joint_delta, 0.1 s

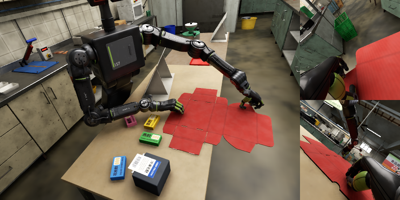R joints 11 13 -68 98 -44 -22 61, 352 161 794, 44 50 -74, 49 56 67, 0, tips 15 46 121, 21 58 126, 4 57 126, -12 57 122, -28 60 110. L joints 66 38 -89 41 57 -47 64, 621 460 765, -6 -6 -100, -72 -69 8, 28, tips 16 -17 106, 16 -76 107, 7 -44 74, -10 -40 66, -22 -39 60. Torso joints 437. Base. Camera 928 -430 1455, -69 46 -56, 63 77 -14

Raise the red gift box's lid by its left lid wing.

R498496502488497503502519t500476506i500499499m500500500r500500500l500500500 L500499500497501501498501t499500500i500499500m500500501r500500500l500500500 B500500500
